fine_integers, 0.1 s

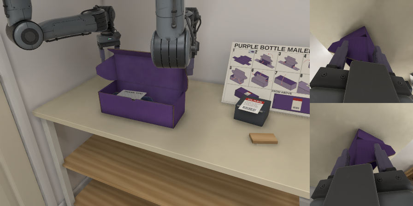R 383 -177 215, 0 0 -100, -77 -64 0, 60. L 371 198 214, -1 1 -100, 80 -60 -1, 61. Base. Camera -515 -485 567, 78 40 -47, 44 -90 -3
38339,-17704,21485,-28413,13393,-8,5984,37123,19781,21448,-28013,-14015,28,6055,0,0,0

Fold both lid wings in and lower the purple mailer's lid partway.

38122,-15874,21985,-28400,13386,-144,5576,36870,17876,21948,-28118,-14069,-174,5583,10,9,0
